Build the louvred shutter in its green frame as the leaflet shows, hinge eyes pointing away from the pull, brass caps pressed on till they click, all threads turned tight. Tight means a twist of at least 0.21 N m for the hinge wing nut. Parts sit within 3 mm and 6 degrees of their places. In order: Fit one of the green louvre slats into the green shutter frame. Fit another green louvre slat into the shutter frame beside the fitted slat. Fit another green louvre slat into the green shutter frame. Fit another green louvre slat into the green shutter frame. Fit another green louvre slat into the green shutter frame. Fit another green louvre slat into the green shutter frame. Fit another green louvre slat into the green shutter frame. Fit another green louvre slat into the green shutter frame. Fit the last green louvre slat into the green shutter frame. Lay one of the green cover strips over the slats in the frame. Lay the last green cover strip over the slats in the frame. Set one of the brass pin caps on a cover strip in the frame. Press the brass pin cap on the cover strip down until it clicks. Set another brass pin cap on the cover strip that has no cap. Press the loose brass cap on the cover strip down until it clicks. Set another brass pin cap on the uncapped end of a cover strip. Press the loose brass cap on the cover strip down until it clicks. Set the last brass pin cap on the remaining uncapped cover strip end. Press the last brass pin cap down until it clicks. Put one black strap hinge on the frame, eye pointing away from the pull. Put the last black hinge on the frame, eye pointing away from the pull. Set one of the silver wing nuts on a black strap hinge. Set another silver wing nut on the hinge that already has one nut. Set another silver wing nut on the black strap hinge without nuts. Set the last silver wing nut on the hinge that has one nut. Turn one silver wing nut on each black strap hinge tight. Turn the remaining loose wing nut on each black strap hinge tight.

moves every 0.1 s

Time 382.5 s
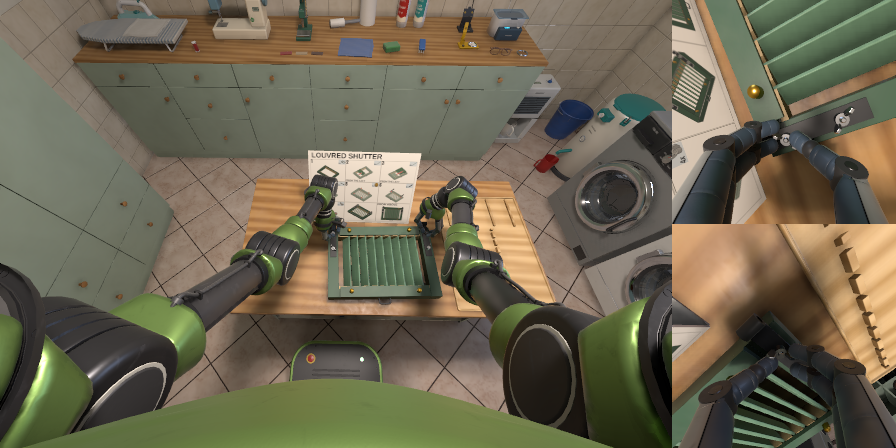C561 R586726367503596471574479437011t500485646i512514647m488513646e571638296 L495726366528596505446520418010t500514646i512487647m488487646e462635301

R498499501501554500500 L497499498500555501500
R498498500501530500500 L497498498500531501500
hold
R499499499i500499500
L499499499
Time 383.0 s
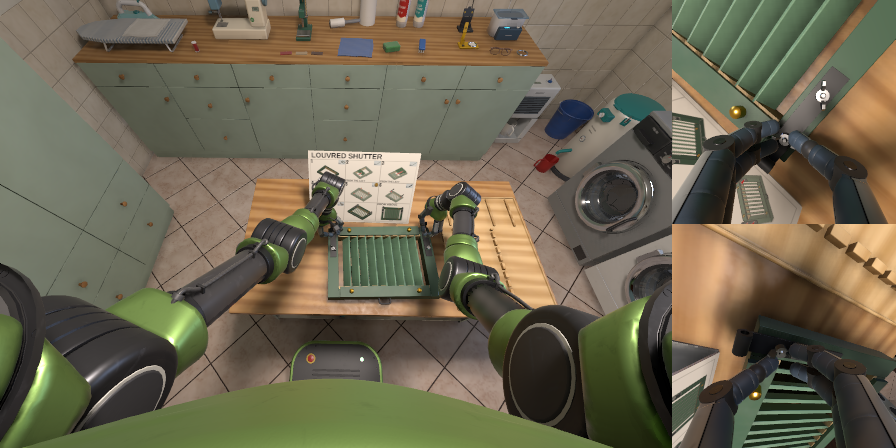C561 R586726368492596473546479414011t500486646i512514647m488513646e570643289 L494726365527596494419519444009t500513646i512487647m488487646e466630306

Lt500501500
hold
Ri500499500 L499498499500499500500
R499495499500493500500 L499495499500493500500
R499491498500484500500i500499500 L499492499500484500500t500501499
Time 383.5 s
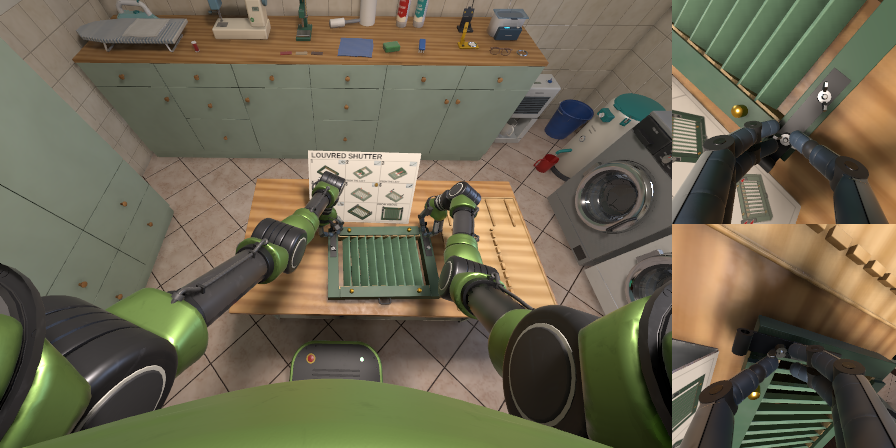C561 R586726368492596472548479415011t500485646i512514647m488513646e570643290 L495725366527596495420519443011t500515646i512487647m488487646e466629306

R499488498500470500500 L500489499500469500500
R499487497500456500500 L501487499500455499500
R499489497500443500500 L501489498500443499500
R499493497500434500500 L500494498500434499500t500500501
R499497497500429500500 L500497499500429500500
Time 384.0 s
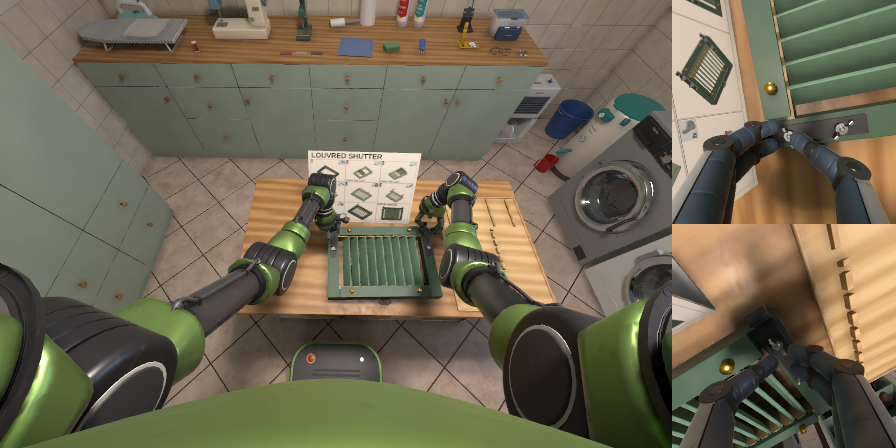C561 R587722367515596476594479473010t500486646i512513647m488513646e570639296 L495721366523596517485520403011t500515645i512487647m488487646e460639296

R500498497500427501500 L500499500500426500500
R500498498499426501500 L500499500500426499500
R501499498499426500500i500501500 L499499499500426499500
R500499498499426500500 L499499499500426499500
R501499498500426500500 L499499500500426499500
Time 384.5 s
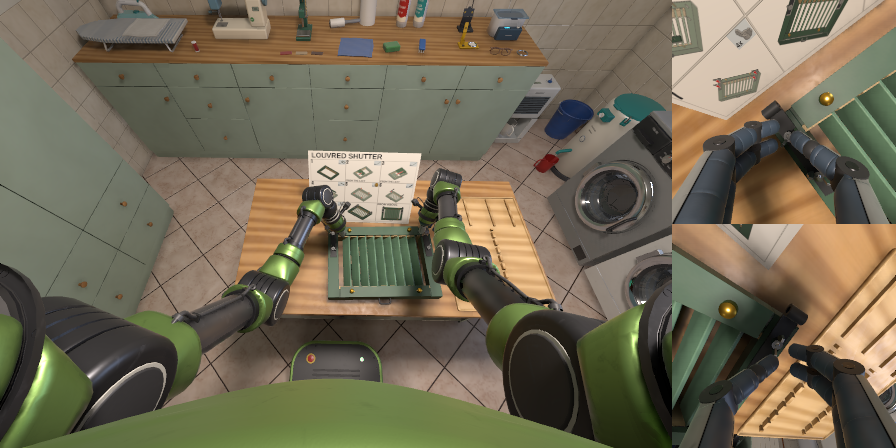C561 R588722367529596502565479573010t500486645i512514647m488513646e566637298 L495721368495596528580521444011t500515646i512487647m488487646e456648282

R501499499499426500500 L499499500500426499500
R501499500499426500500 L498499500500426499500
R500499500499428500500 L498500499500428499500
R500499500500430500500 L498499500501430499500
R500500500500439499500 L499500500501439499500
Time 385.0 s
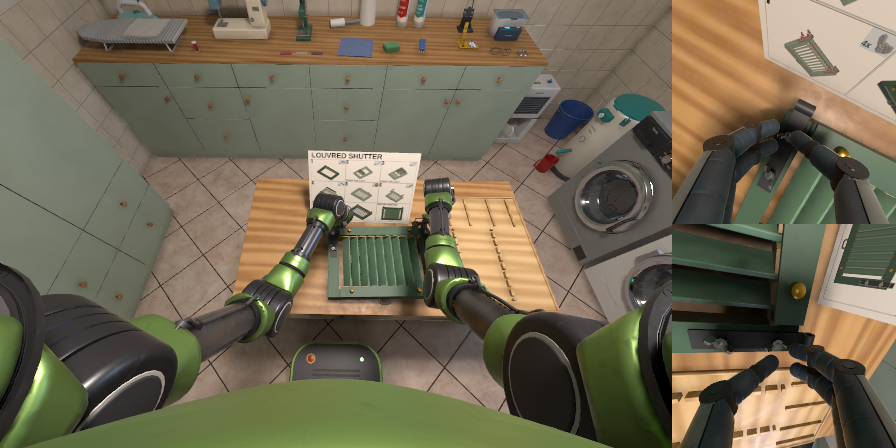C561 R588722368511596526467479592011t500486645i512514647m488513646e561645288 L493721368473596508587521544011t500515646i512487647m488487646e458650277

R500501499500451499500 L500501500502451499500
R499506499500468499500 L500506499501467500500
R499512499500483499500 L500512498
R499512499500502500500 L500512499500502500500
R499507499500520500500 L500508499500520500500
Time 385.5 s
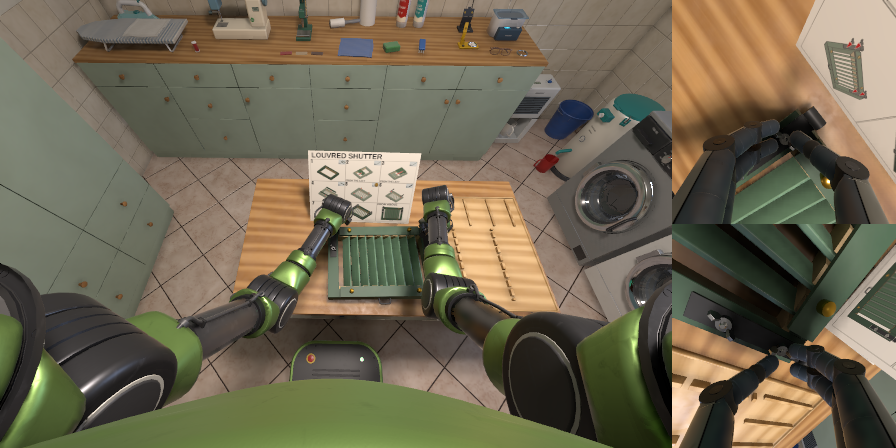C561 R588725368502596528436479574011t500486645i512514647m488513646e560648283 L494725368472596499566520572011t500515646i512487647m488487646e460648279

R498502499500539500500 L499503498500538500500
R497499498500553500500 L500500497500553500500
R497499497500563500500 L501499498500564499500
R498499497500569500500 L501500498500570499500m500500501
R498499497499572500500 L501500498500573499500t500499499
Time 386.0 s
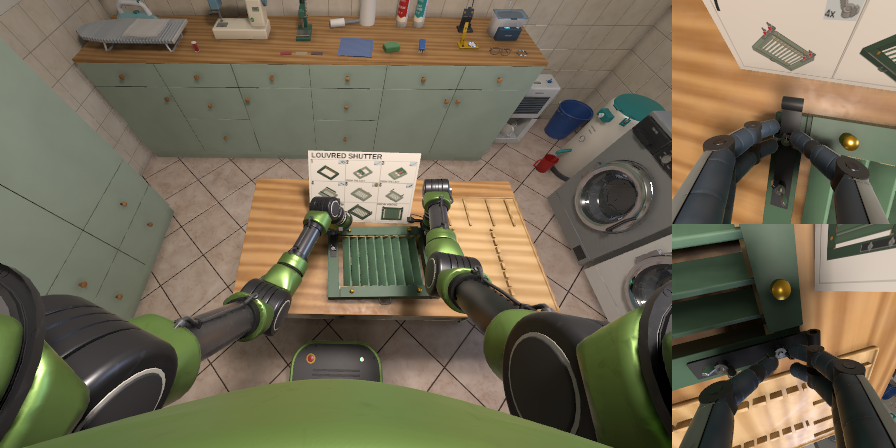C561 R588726368521596520506479597011t500485646i512514647m488513646e562642293 L494726368478596519598521506012t500516646i512487647m488487646e457650278

R497498497499574500500 L501500498500574499500t500498499
R497498498499575500500 L501499497500575499500
R497498498500575500500 L500499497500575499500
R497498499500574501500 L499499497499575499500
R497499499501574501500 L499499497499574500500m500500499
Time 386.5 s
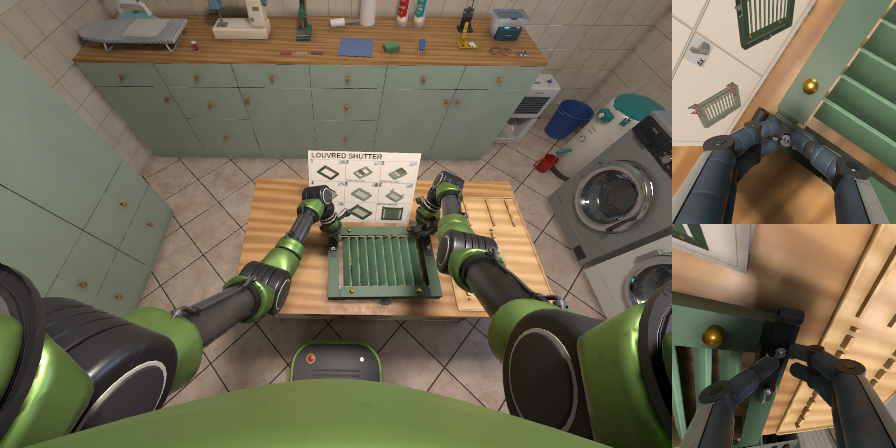C561 R587726367525596486594479527011t500485646i512514647m488513646e569634302 L495726367511596526538520410011t500515645i512487647m488487647e457645287

R497499500501574501500 L498499497499574500500
R497499501500575500500 L497499497500574500500t500498500
R498498501500575500500 L497499498500575500500
R499499501500574500500 L497499498500575501500
R499499501501563500500 L497498498500564501500
